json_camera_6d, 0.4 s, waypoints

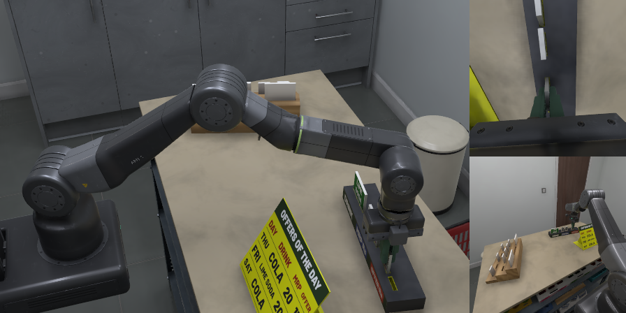R 320 208 1303, 4 79 61, 99 -10 6, 5. Base. Camera 1047, -4 -79 -62
{"arm": {"position": [0.320, 0.208, 1.303], "rotation": [-0.107, -0.607, 0.787, 0.993, -0.097, 0.061], "gripper": 0.005}, "base": [0.000, 0.000, 0.000]}

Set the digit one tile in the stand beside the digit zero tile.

{"arm": {"position": [0.320, 0.209, 1.304], "rotation": [-0.111, -0.608, 0.786, 0.993, -0.099, 0.064], "gripper": 0.028}, "base": [0.000, 0.000, 0.000]}
